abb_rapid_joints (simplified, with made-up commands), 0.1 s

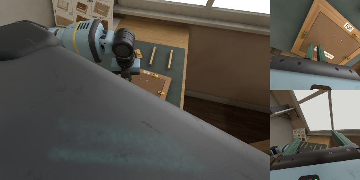R joints 75 41 -20 133 -116 69 33, 437 -133 519, 71 70 -11, 69 -72 -7, 110. L joints 70 56 -73 121 69 -90 -88, 371 251 65, 0 0 -100, 50 -87 0, 14. Torso joints 498. Base. Head 32 59. Camera 97 36 556, 43 27 -86, 53 -85 0
T_ROB_R: MoveAbsJ [75.0,41.5,-19.6,133.5,-116.1,68.8,33.4], v10, fine, tool0;
T_ROB_R: g_MoveTo 110.0;
T_ROB_L: MoveAbsJ [69.6,55.6,-72.9,120.8,69.3,-90.1,-87.6], v10, fine, tool0;
T_ROB_L: g_MoveTo 14.1;
Set_torso [497.7];
Set_base [0.0,0.0,0.0];
Set_head [32.3,59.1];

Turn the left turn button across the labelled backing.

T_ROB_L: MoveAbsJ [69.4,61.6,-73.3,122.2,70.4,-87.3,-105.7], v300, fine, tool0;
Set_base [-0.1,0.1,0.0];
Set_head [32.2,59.0];
